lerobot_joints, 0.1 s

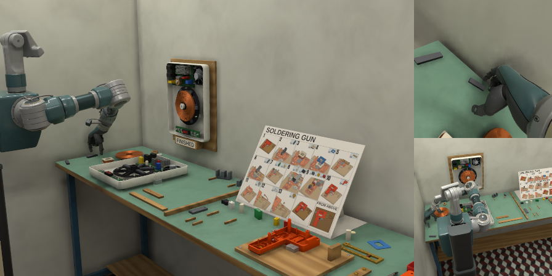R joints 100 3 -118 83 -48 32 137, 469 212 34, 0 0 -100, -14 99 0, 48, tips 15 4 124, 15 90 125, 6 43 74, -10 40 66, -22 39 59. Torso joints 613. Base. Camera -513 -1896 605, 61 76 -22, 78 -63 -1
{"j1.pos": 100.1, "j2.pos": 2.8, "j3.pos": -118.2, "j4.pos": 82.9, "j5.pos": -48.5, "j6.pos": 32.5, "j7.pos": 137.2, "grip.pos": 50, "thumb_x.pos": 15.1, "thumb_y.pos": 3.7, "thumb_z.pos": 124.0, "index_x.pos": 15.0, "index_y.pos": 90.2, "index_z.pos": 125.3, "middle_x.pos": 6.4, "middle_y.pos": 43.3, "middle_z.pos": 74.3, "ring_x.pos": -9.8, "ring_y.pos": 40.4, "ring_z.pos": 65.7, "little_x.pos": -21.6, "little_y.pos": 39.0, "little_z.pos": 59.3, "t1.pos": 612.6, "forward.pos": 0.0, "left.pos": 0.0, "turn_left.pos": 0.0}

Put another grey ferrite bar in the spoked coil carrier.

{"j1.pos": 99.1, "j2.pos": 2.3, "j3.pos": -119.4, "j4.pos": 83.3, "j5.pos": -49.2, "j6.pos": 30.5, "j7.pos": 137.5, "grip.pos": 50, "thumb_x.pos": 15.2, "thumb_y.pos": 3.6, "thumb_z.pos": 124.0, "index_x.pos": 15.3, "index_y.pos": 90.0, "index_z.pos": 125.5, "middle_x.pos": 6.5, "middle_y.pos": 43.3, "middle_z.pos": 74.4, "ring_x.pos": -9.8, "ring_y.pos": 40.4, "ring_z.pos": 65.8, "little_x.pos": -21.4, "little_y.pos": 39.0, "little_z.pos": 59.3, "t1.pos": 612.6, "forward.pos": 0.0, "left.pos": -0.2, "turn_left.pos": 0.0}
